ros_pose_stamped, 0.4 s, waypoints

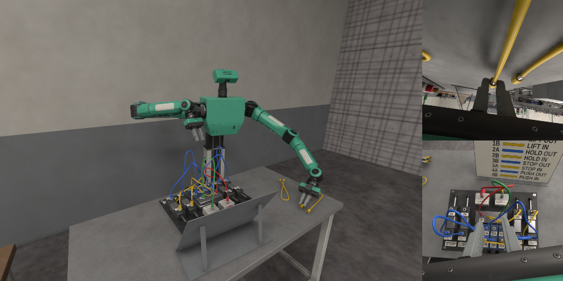R 521 -319 395, 51 20 -84, 45 -89 6, 28. L 787 226 30, 33 -70 -63, 90 43 0, 12. Base. Camera 1556 -603 706, -91 31 -29, 32 95 1
right_pose: {position: {x: 0.5214, y: -0.3193, z: 0.3951}, orientation: {x: -0.930, y: -0.229, z: -0.283, w: 0.039}}
right_gripper: {position: 0.0284}
left_pose: {position: {x: 0.7872, y: 0.2260, z: 0.0297}, orientation: {x: 0.482, y: 0.762, z: -0.231, w: 0.365}}
left_gripper: {position: 0.0125}
base: {forward: 0.0000, left: 0.0000, turn_left: 0.000}

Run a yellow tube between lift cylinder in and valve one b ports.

right_pose: {position: {x: 0.5212, y: -0.3193, z: 0.3953}, orientation: {x: -0.930, y: -0.229, z: -0.283, w: 0.039}}
left_pose: {position: {x: 0.8158, y: 0.1939, z: 0.1749}, orientation: {x: 0.489, y: 0.762, z: -0.229, w: 0.357}}
left_gripper: {position: 0.0000}
base: {forward: -0.0001, left: 0.0001, turn_left: 0.000}
